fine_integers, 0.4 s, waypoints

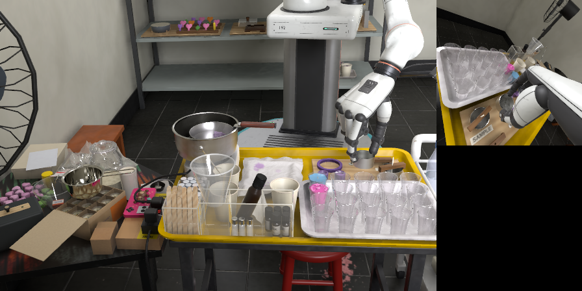R 648 255 90, 1 1 -100, 77 -64 0, 26, tips 21 34 176, 21 101 178, 9 62 91, -14 58 81, -31 59 73. Base. Camera 1780 273 661, -84 -31 -44, -32 95 -5
64783,25547,8996,-28389,-13367,-281,2647,2111,3401,17626,2097,10110,17772,877,6245,9054,-1435,5830,8081,-3087,5913,7343,0,0,0

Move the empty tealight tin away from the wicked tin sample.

63757,22991,11464,-27101,-16013,-628,1230,2149,4360,17443,2212,9132,17592,877,6445,8854,-1435,6030,7981,-3038,5914,7307,1,-7,0
